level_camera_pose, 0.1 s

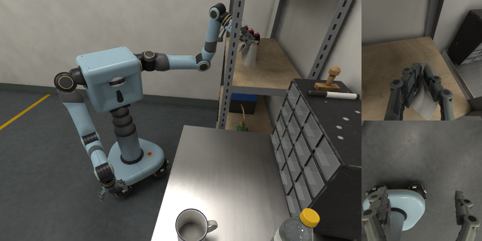R -377 914 547, -8 99 12, -83 0 -56, 104. L 346 287 1001, 71 54 -46, -51 -6 -86, 7. Camera 1482, -2 62 79, 100 3 0
R406728387492599512417500444104 L587572500571554454449494414007

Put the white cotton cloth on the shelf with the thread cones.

R406729387492599512417500444104 L600575502574559467461497408004
